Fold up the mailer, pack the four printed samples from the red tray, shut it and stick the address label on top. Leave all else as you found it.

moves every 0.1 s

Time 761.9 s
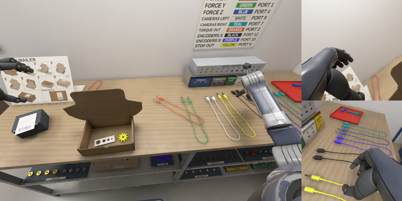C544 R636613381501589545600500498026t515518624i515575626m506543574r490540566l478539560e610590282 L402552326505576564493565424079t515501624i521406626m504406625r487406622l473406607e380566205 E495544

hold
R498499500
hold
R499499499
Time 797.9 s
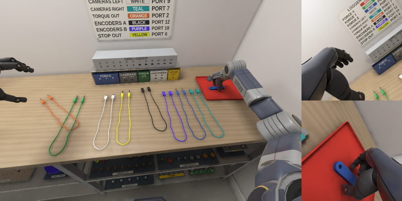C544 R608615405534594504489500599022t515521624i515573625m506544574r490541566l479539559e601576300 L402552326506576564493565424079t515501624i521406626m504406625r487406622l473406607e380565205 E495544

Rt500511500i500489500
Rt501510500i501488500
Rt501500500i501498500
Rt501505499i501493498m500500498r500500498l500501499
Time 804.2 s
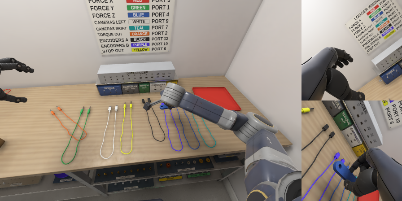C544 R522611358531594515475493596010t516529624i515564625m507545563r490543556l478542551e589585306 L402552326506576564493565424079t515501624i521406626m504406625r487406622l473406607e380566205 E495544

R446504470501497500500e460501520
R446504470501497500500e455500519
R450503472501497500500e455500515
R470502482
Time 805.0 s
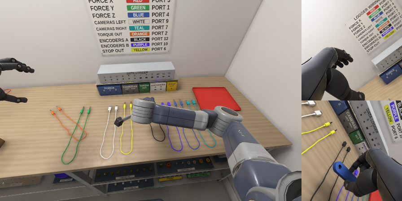C544 R499613345530593518470491595011t515528624i515564625m507545563r490543556l478542551e567586314 L402552326505576564493565424079t515501624i521406626m504406625r487406622l473406607e380566205 E495544

Rm499500502r500500501l501499501
B500501500
Rm500500502 B499505500
B499509501
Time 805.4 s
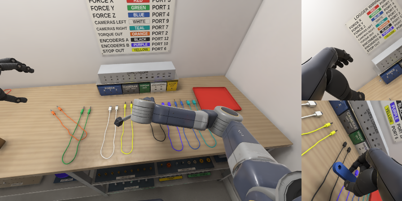C544 R498613345530594518470491595011t514528624i515565626m506545564r490543557l479541552e567586314 L402552326505576564493564424079t515501624i521406626m504406625r487406622l473406607e380566205 E495544

B498514501
B497519501
B496524501
B496528502
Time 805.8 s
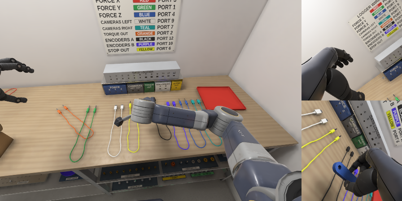C544 R498613345530594518470491595011t514528624i515565626m506545565r490543557l479541552e568586315 L402552326505576564493565424079t515501624i521406626m504406625r487406622l473406607e381566206 E495544

B495533502
B494537502
B494541502
B493544502
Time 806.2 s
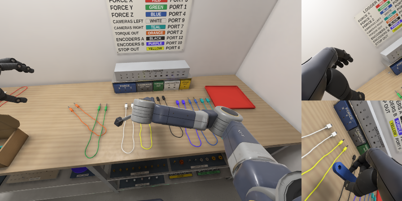C544 R498613345530594518470491595011t514528624i515565626m506545565r490543557l479541552e567586314 L402552326505576564493565424079t515501624i521406626m504406625r487406622l473406607e379566205 E495544

B493548503
B492551503
B492554503
Rt502506499r500500501l500500501 B491557503
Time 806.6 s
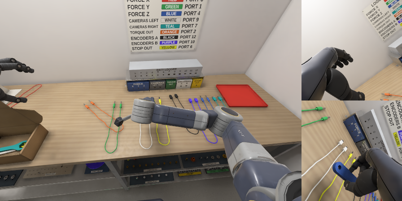C544 R498613345530594518470491595011t514528624i515565626m506545565r490543557l479541552e570586315 L402552326505576564493565424079t515501624i521406626m504406625r487406622l473406607e383566206 E495544

B491560503
B490562503
B490563504
B490564504
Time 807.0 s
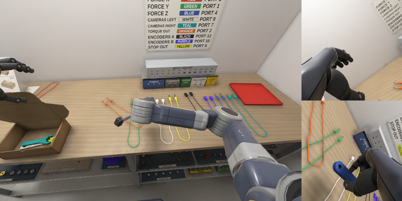C544 R499613345531593518470491595011t516528624i515565626m506545565r490543558l478541553e571586315 L402553326506576564493565424079t515501624i521406626m504406625r487406622l473406607e383566206 E495544

B490565503
B490566503
B490567504
B490567504
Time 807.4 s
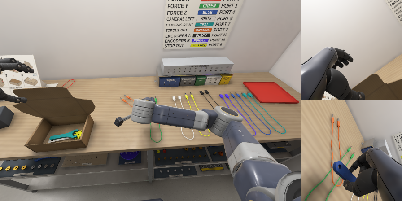C544 R498613345530593518470491595011t516528624i515565626m506545565r490543558l478541553e567586314 L402553326506576564493565424079t515501624i521406626m504406625r487406622l473406607e380566205 E495544

Rt500506498i501493498 B490566504
B490565504
B490564503
B490563503
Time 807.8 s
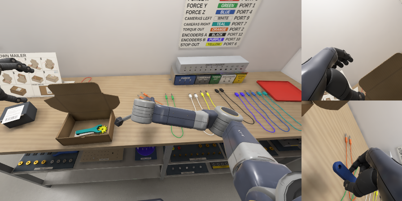C544 R499613345531593518470491595011t515528624i515564625m506545565r490543558l478541553e567586314 L402553326506576564493565424079t515501624i521406626m504406625r487406622l473406607e380566205 E495544

B490561503
B491559503
B491556503
B492553503
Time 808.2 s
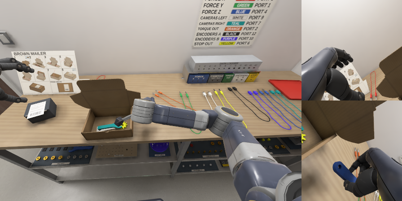C544 R499613345531593518470491595011t515528624i515564625m506545565r490543558l478541553e571586315 L402553326506576564493565424079t515501624i521406626m504406625r487406622l473406607e383566206 E495544

B492550503
B493547503
B493544503
B494540502
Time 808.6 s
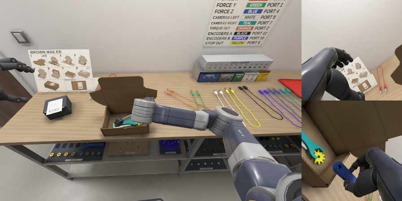C544 R499613345531593518470491595011t515528624i515564625m506545565r490543558l478541553e570586315 L402553326506576564493565424079t515501624i521406626m504406625r487406622l473406607e382566206 E495544

B494536502
B495531502
B496527501
B497523501
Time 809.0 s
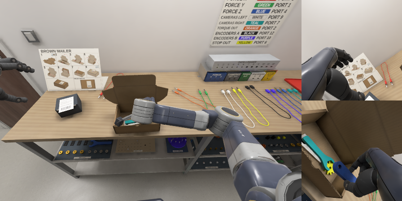C544 R499613346531593518470491595011t515528624i515564625m506545565r490543558l478541553e569586315 L402553326506576564493565424079t515501624i521406626m504406625r487406622l473406607e382566206 E495544

B497518501
B498513501
B499508500
hold
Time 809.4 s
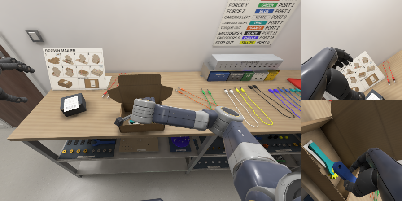C544 R499613346531593518470491595011t515528624i515564625m506545565r490543558l478541553e568586315 L402553326506576564493565424079t515501624i521406626m504406625r487406622l473406607e381565206 E495544

hold
hold
hold
hold
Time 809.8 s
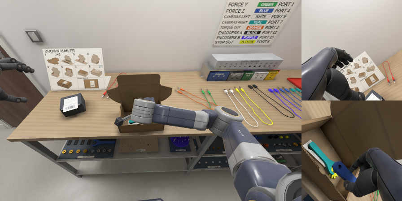C544 R499613345530594518470491595011t515528624i515564625m506545565r490543558l478541553e567586314 L402552326505576564493565424079t515501624i521406626m504406625r487406622l473406607e380566205 E495544

R486503511500502500500
R473508524500504500500
R468510529500505500500t500507499
R470510528501504500500t499509498i501492497r500500499l500500499
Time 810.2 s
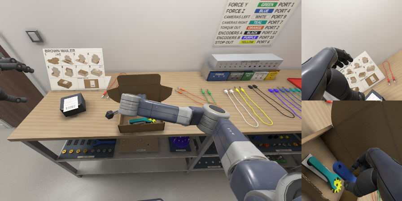C544 R489616354532593516475492597011t515528624i515564625m506545565r490543558l478541553e557585316 L402553326506576564493565424079t515501624i521406626m504406625r487406622l473406607e380566205 E495544

R475513525501503501500t499510498i501490497m500500499r500500498
R481518521501503501500t500512497i501489497m500500498e479499500
R489525516t502513497i502488497l500501499e486503498
R495529512t502514496i502486496e492508496
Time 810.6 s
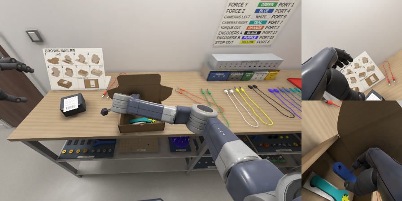C544 R480626364533593515479492598010t514529624i515564625m506545563r490543557l478542551e547585316 L402553326506576564493565424079t515501624i521406626m504406625r487406622l473406607e380566205 E495544

R499530508e496511495 L502499499
R500527505e498510496
R501521503t502511497i502488496
R501515501t501507499i501493498
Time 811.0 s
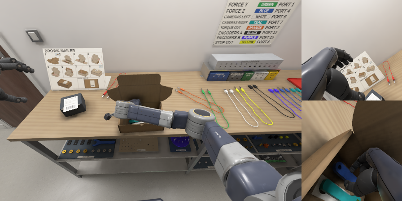C544 R480637367532593515479491597011t515528624i515564625m506545563r490543556l478542551e546589314 L402552326506576564493565424079t515501624i521406626m504406625r487406622l473406607e380566205 E495544

R501512500t501505499i501494499m500500501
R501510499r500500501l501499501
R501506499t501507499m500500502
Rt501506499
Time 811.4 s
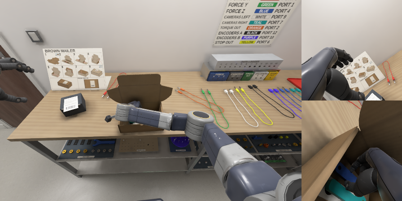C544 R479640367532593516479491597011t514528624i515565626m506544564r490543557l478541552e546591314 L402552326506576564493565424079t515501624i521406626m504406625r487406622l473406607e380566205 E495544

Rt502508498i501492497
Rt502509498i501490497m500500499r500500499
Rt502507498i501492498 Lt500495500i500503500m500504500r500503500l500505502
Rt501503500i501498500m500500499r500500499 Lt500487500i500511500m500512500r500511500l500512502
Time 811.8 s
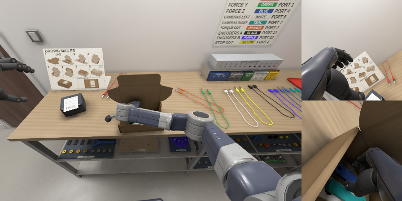C544 R479640367532593515479491597011t513528624i515564625m506544564r490542557l479541552e546591314 L402553326506576564493565424075t515498624i521408626m504408625r487407622l473409609e380566206 E495544

R502501500t500499500i500501500m500500501r500500501 Lt500487500i500511500m500512500r500511500l500512501
Rt500498500i500503500 Lt500489500i500511500m500511500r500511500l500504500
Rt500496500i500503500 Lt500495500i500501500m500501500l499501500
Rt500495500i500504500 Lt501484498i499507499m500504499l499501500
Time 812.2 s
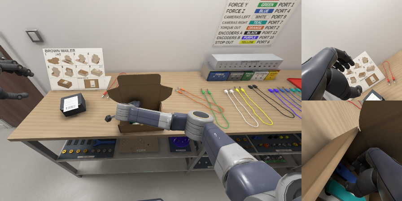C544 R479640367532593515479491597014t513527624i515567626m506544565r490542558l479541552e546591314 L402552326506576564493565424051t515486624i521419626m504420625r487420622l473417609e380565205 E495544

Rt501493500i500505500m500499504r500500502l500498502 Lt500499500i500502500m500501500l500502500
Rt502493501i500503500m500500506l501497503 Lt501488498i500510499m500506499
Rt503493501m500499507r500497504l500499505 Lt499506501i500499500m500501501
Rt503493501m500500505r500498504l500500504
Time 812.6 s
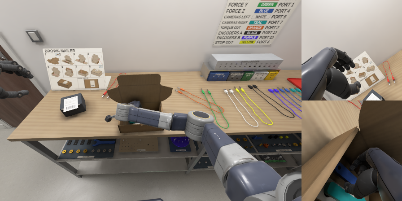C544 R479640367532593516479491597018t514524624i516571626m506543571r490541561l479539556e546591314 L402552326506576564493565424040t515479624i521424625m504423625r487421622l473419609e380565205 E495544

Ri499501500r500500502
Rt503493501m500500502r500500502l500500502 Li500499500
Rr500500502
Rt504493501l501500502
Rr500500502
R502500498
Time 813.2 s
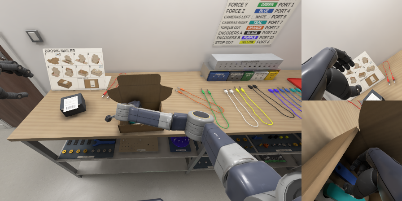C544 R479640367532593516479491597019t514522624i515571626m506543574r490540565l479539560e546590314 L402552326506576564493565424047t515484624i521422625m504422626r487421622l473419609e380566205 E495544

R502498498t504493501
R501491498
R501481497 L502501501500501499500
R501471495t498503500 L507508510496503492500e493512520
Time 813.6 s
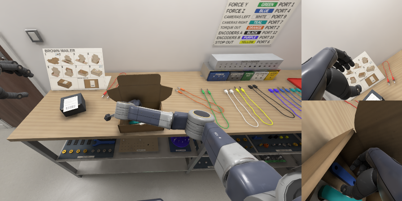C544 R479636366532593515479491597026t518516625i515572626m506543574r491540566l479539560e546589314 L402553326506576564493565424047t515484624i521422625m504422626r487421622l473419609e380566206 E495544

R502465492t497506500 L513516520493505484500e490523538
R502460488 L515520525492506481500e492526543
R503455483500500501500 L515521526491506480500
R505452478501499503500e508484506 L516520525491506480500
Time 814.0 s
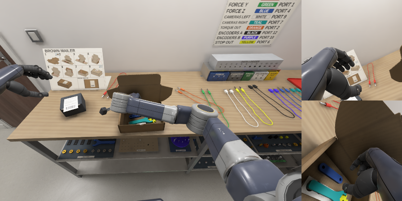C544 R480619361531594516479491597021t515522625i515572626m506543574r491540566l479539560e548584316 L409561336533578553503555417047t515484624i521422625m504422626r487421622l473419609e377576221 E495544

R508450474502498506500e512484506 L517520524491506481500
R511449471503496508500e516488504 L516520524492506481500
R512450471503495510500e517490503 L515521525492505481500
R509450476504495510500e514489503 L515522526491505481500
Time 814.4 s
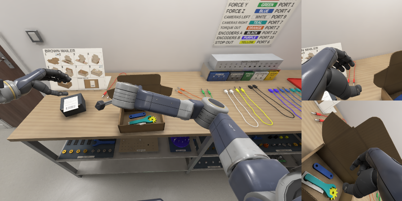C544 R483597350519596522475483595020t515522625i515572626m506543574r491540566l479539560e555578319 L416570347560570539509542410047t515484624i521422625m504422626r487421622l473419609e376581235 E495544

R505452483504495511500e510487503 L516522526491506481500
R499453494504495511500e506487503 L516522526492506480500
R494455505504495511500 L516522525492506480500
R487456517504494511500 L516522525492506481500
